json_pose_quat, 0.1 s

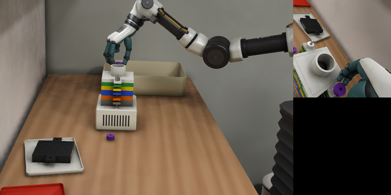R 641 -453 208, 0 0 -100, 95 31 0, 30, tips 16 25 124, 24 71 125, 6 70 125, -10 40 62, -21 40 56. Base. Camera 948 1258 623, -23 -93 -30, -97 22 5
{"arm": {"position": [0.641, -0.453, 0.208], "rotation": [0.002, 0.587, 0.810, 0.001], "gripper": 0.030, "thumb": [0.016, 0.025, 0.124], "index": [0.024, 0.071, 0.125], "middle": [0.006, 0.070, 0.125], "ring": [-0.010, 0.040, 0.062], "little": [-0.021, 0.040, 0.056]}, "base": [0.000, 0.000, 0.000]}

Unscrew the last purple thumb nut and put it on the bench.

{"arm": {"rotation": [0.001, 0.601, 0.800, 0.001], "gripper": 0.032, "thumb": [0.016, 0.023, 0.124], "ring": [-0.010, 0.040, 0.065], "little": [-0.021, 0.040, 0.057]}}
